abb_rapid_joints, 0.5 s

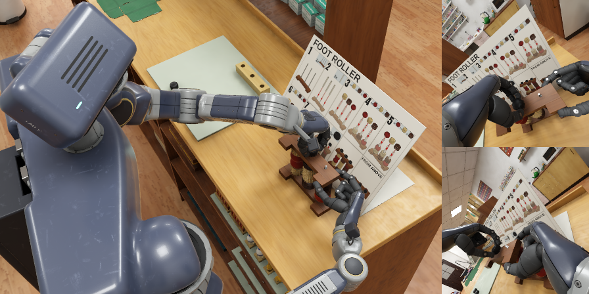R joints 39 17 -51 70 110 -52 -12, 511 1 996, -13 99 0, 99 13 0, 33, tips 16 14 124, 14 78 125, 6 45 63, -10 43 56, -22 42 51. L joints 23 48 -66 101 13 -99 60, 512 83 1026, 1 0 -100, -98 -20 -1, 22, tips 15 -28 124, 24 -65 126, 6 -65 125, -10 -43 56, -22 -42 51. Torso joints 679. Base. Camera 90 -535 1972, 18 60 -78, 91 -40 -10
T_ROB_R: MoveAbsJ [38.6,16.8,-50.6,70.1,110.2,-52.5,-11.5], vmax, fine, tool0;
T_ROB_R: g_MoveTo 32.9;
T_ROB_R: Set_thumb [15.5,13.5,124.3];
T_ROB_R: Set_index [14.5,78.1,125.4];
T_ROB_R: Set_middle [6.2,44.7,62.6];
T_ROB_R: Set_ring [-9.9,42.8,55.9];
T_ROB_R: Set_little [-21.8,41.7,50.8];
T_ROB_L: MoveAbsJ [22.9,48.0,-66.2,101.5,13.0,-99.3,60.0], vmax, fine, tool0;
T_ROB_L: g_MoveTo 22.5;
T_ROB_L: Set_thumb [15.1,-27.8,123.9];
T_ROB_L: Set_index [23.7,-65.3,125.6];
T_ROB_L: Set_middle [6.3,-65.2,125.1];
T_ROB_L: Set_ring [-9.7,-43.3,55.7];
T_ROB_L: Set_little [-21.9,-41.6,51.0];
Set_torso [679.3];
Set_base [0.0,0.0,0.0];

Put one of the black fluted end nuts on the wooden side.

T_ROB_R: MoveAbsJ [38.6,16.8,-50.6,69.9,110.2,-52.5,-11.6], vmax, fine, tool0;
T_ROB_R: g_MoveTo 17.9;
T_ROB_R: Set_thumb [16.8,42.7,118.3];
T_ROB_R: Set_index [18.0,49.2,118.4];
T_ROB_R: Set_middle [6.2,44.8,62.6];
T_ROB_R: Set_ring [-10.1,43.1,55.8];
T_ROB_R: Set_little [-21.4,41.5,51.3];
T_ROB_L: MoveAbsJ [33.7,48.3,-68.1,103.1,29.4,-84.0,31.7], vmax, fine, tool0;
T_ROB_L: g_MoveTo 7.6;
T_ROB_L: Set_thumb [16.1,-41.7,120.0];
T_ROB_L: Set_index [22.8,-58.3,123.6];
T_ROB_L: Set_middle [5.5,-58.2,123.0];
T_ROB_L: Set_ring [-9.8,-43.6,55.5];
T_ROB_L: Set_little [-21.4,-40.8,51.3];
